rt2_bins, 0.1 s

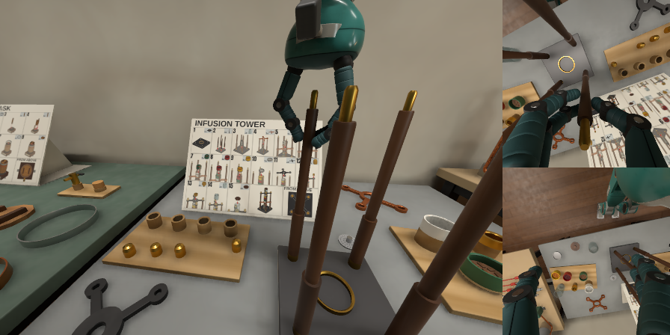R 250 -303 1164, 0 0 -100, 0 100 0, 126, tips 0 -75 146, 12 74 147, -12 74 147. L 462 8 1021, 0 0 -100, 30 95 0, 11, tips 0 15 144, 12 -16 147, -12 -9 144. Base. Head 15 23. Camera 197 25 1073, 89 24 -39, 27 -96 0

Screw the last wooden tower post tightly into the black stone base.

0 128 128 128 128 128 128 0 128 128 128 128 128 128 128 128 128 128 128 128 128 128 150 232 128 128 128 128 128 128 128 127 128 128 128 128 128 128
